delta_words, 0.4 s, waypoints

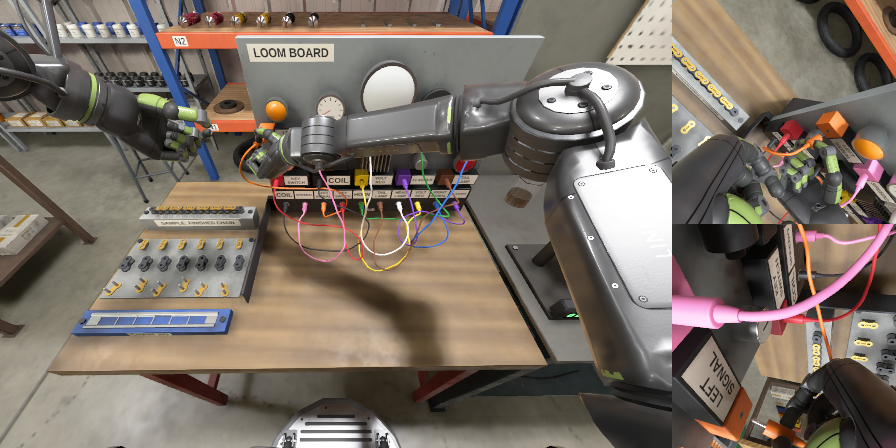R -181 278 503, -76 -14 63, -18 98 1, 1, tips 18 35 106, 19 56 108, 6 45 62, -10 43 56, -22 42 51. L -200 193 387, 90 34 25, 43 -71 -56, 11, tips 17 -28 106, 17 -65 108, 6 -43 74, -10 -40 67, -21 -39 59. Base. Head 0 47. Camera 549, 0 73 68, 100 0 0

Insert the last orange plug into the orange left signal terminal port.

R right 2 away 8 tipaway 0 close 1t501507497i501493496m500500500r500499501l500500500 L near 1 ccw 1 open 1t499500500i500500500m500500500l500500500 B500500500 E501500
